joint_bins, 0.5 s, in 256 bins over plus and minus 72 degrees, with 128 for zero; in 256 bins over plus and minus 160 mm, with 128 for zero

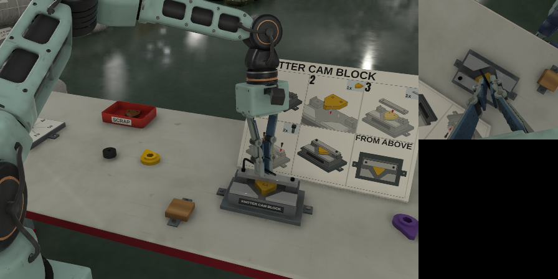R joints -10 58 -72 86 44 74 75, 453 -326 105, -18 -13 -98, -64 76 2, 9. Torso joints 286. Base. Camera -229 -340 530, 86 17 -48, 21 -98 3

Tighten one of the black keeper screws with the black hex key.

127 130 124 129 132 135 150 0 128 128 128 128
